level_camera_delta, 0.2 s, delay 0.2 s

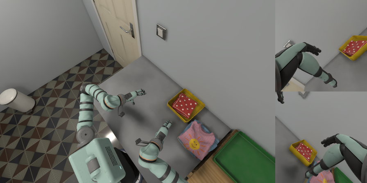R 64 742 156, 22 89 39, 61 -44 66, 81, tips 13 -10 103, 18 89 104, 3 89 105. L -72 742 350, 40 90 20, -73 44 -52, 81, tips 13 10 103, 18 -89 104, 3 -89 106. Base. Camera 983, -10 88 47, 99 11 0

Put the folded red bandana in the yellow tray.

done
